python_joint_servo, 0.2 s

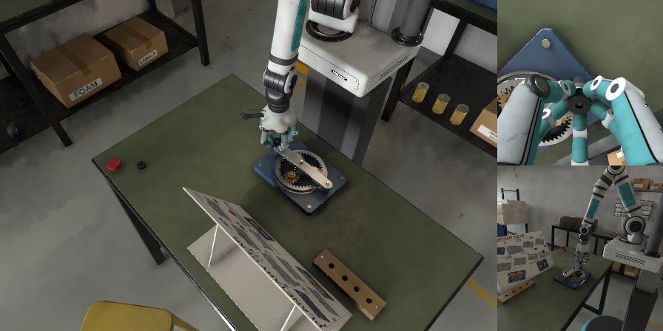R joints -15 22 144 0 14 -162, 353 82 940, 0 0 -100, -100 5 0, 25, tips 0 -22 147, 19 -6 147, 11 16 147, -12 16 147, -21 -7 147. Torso joints 795. Base. Camera 901 598 1839, -38 -45 -81, -74 67 -3
arm.servo_j([-0.270, 0.387, 2.512, 0.000, 0.244, -2.827])
arm.gripper.move(0.025)
arm.move_thumb(0.000, -0.022, 0.147)
arm.move_index(0.019, -0.006, 0.147)
arm.move_middle(0.011, 0.016, 0.147)
arm.move_ring(-0.012, 0.016, 0.147)
arm.move_little(-0.021, -0.007, 0.147)
torso.move(0.795)
base.move(0.000, 0.000, 0.000)

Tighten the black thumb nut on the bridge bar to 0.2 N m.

arm.servo_j([-0.273, 0.389, 2.511, -0.002, 0.244, -2.717])
arm.gripper.move(0.006)
arm.move_thumb(0.000, 0.002, 0.133)
arm.move_index(-0.010, 0.004, 0.125)
arm.move_middle(-0.007, -0.010, 0.125)
arm.move_ring(0.007, -0.010, 0.125)
arm.move_little(0.009, 0.003, 0.126)
